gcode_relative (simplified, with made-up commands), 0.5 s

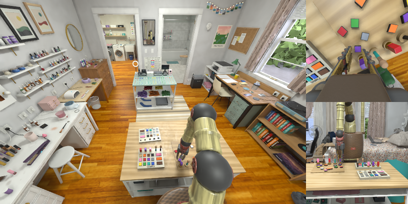R 430 -202 65, -1 0 -100, -62 -78 1, 35. Base. Camera 62 166 1092, 76 -20 -61, -25 -97 0

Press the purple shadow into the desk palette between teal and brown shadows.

G91 G1 X-4.4 Y-0.6 Z-15.5 A0.1 B0.1 C-1.0 S34.6
